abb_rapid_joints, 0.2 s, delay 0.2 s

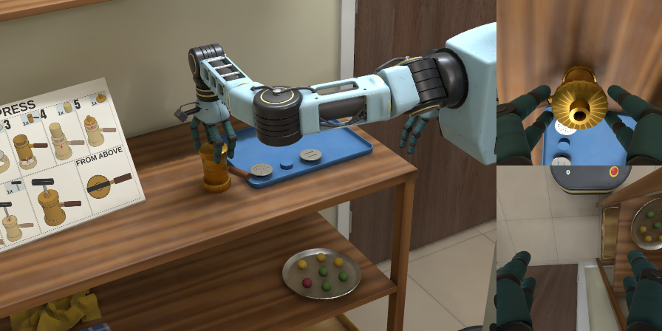R joints 22 9 -39 104 22 -115 -45, 406 -63 -25, 0 0 -100, 0 100 0, 112, tips 19 -66 131, 19 66 131, -19 66 131, -19 -66 131. L joints 51 84 -49 86 -94 92 11, 426 535 105, 0 0 -100, 98 19 0, 67, tips 19 41 131, 19 -42 131, -19 -41 131, -19 41 131. Torso joints 648. Base. Camera -991 1034 948, 79 -33 -51, -41 -91 -5
T_ROB_R: MoveAbsJ [22.3,8.6,-39.1,103.9,22.5,-114.9,-45.0], vmax, fine, tool0;
T_ROB_R: g_MoveTo 111.7;
T_ROB_R: Set_thumb [18.6,-65.8,131.2];
T_ROB_R: Set_index [18.6,65.7,131.2];
T_ROB_R: Set_middle [-18.6,65.7,131.2];
T_ROB_R: Set_ring [-18.6,-65.7,131.2];
T_ROB_L: MoveAbsJ [50.5,84.0,-48.6,85.9,-94.3,91.7,11.3], vmax, fine, tool0;
T_ROB_L: g_MoveTo 66.9;
T_ROB_L: Set_thumb [19.1,41.4,131.1];
T_ROB_L: Set_index [18.6,-41.7,130.8];
T_ROB_L: Set_middle [-18.6,-41.4,130.9];
T_ROB_L: Set_ring [-18.6,41.1,130.8];
Set_torso [648.3];
Set_base [0.0,0.0,0.0];

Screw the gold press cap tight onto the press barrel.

T_ROB_L: MoveAbsJ [50.1,83.8,-48.1,85.8,-94.3,91.9,32.9], vmax, fine, tool0;
T_ROB_L: g_MoveTo 53.3;
T_ROB_L: Set_thumb [19.1,39.0,131.2];
T_ROB_L: Set_index [18.6,-37.5,130.8];
T_ROB_L: Set_middle [-18.6,-38.2,131.0];
T_ROB_L: Set_ring [-18.6,37.1,130.8];
Set_base [0.0,0.1,0.0];
